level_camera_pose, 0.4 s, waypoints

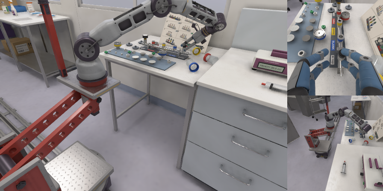R 291 365 1171, -57 70 43, 58 -3 81, 31, tips 19 -24 146, 18 23 146, -18 24 147, -18 -24 146. Base. Camera 1316, 0 55 83, 100 0 0
R573591543443570543558497581031t500500500i500500500m500500500r500500500 B500500500

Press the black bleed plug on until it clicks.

R573595543443570543558498581032
